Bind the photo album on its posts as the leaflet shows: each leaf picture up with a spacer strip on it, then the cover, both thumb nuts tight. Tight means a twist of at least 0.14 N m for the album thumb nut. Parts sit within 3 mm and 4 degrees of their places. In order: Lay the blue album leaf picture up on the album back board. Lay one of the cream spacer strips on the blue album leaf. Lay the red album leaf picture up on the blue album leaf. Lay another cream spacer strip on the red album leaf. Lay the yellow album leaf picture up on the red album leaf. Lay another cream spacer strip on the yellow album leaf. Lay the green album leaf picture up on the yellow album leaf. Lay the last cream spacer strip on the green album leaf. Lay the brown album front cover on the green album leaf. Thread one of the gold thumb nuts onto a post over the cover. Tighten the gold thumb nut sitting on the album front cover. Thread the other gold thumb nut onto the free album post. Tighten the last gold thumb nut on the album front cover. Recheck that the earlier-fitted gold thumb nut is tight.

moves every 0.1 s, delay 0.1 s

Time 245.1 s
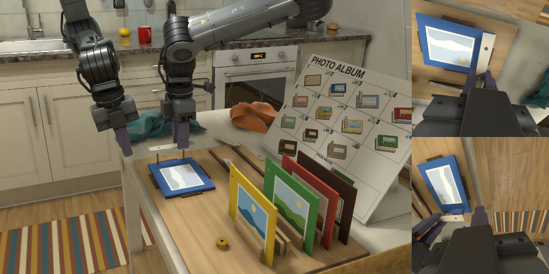C523 R452599451519598507409521464000e409542531 L482604471500600500462500593021e550509458

L500505500
hold
L500501500
hold
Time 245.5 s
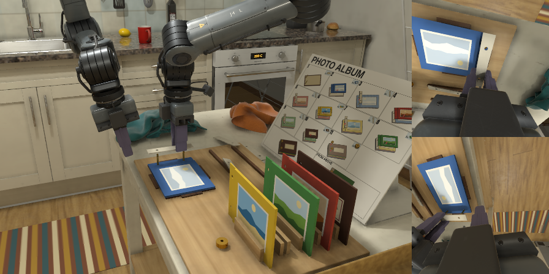C523 R453599451519598507409521464000e409542531 L481605471500600500462500593021e550510459

hold
hold
L500503500
L500505500
L500505500
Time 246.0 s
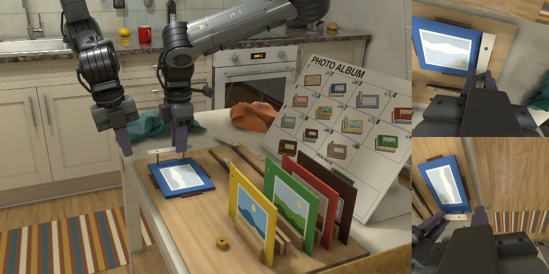C523 R453599451519598507409521464000e409542531 L482606471500600500462500593021e550510459

L500504500
hold
hold
hold
L500502500
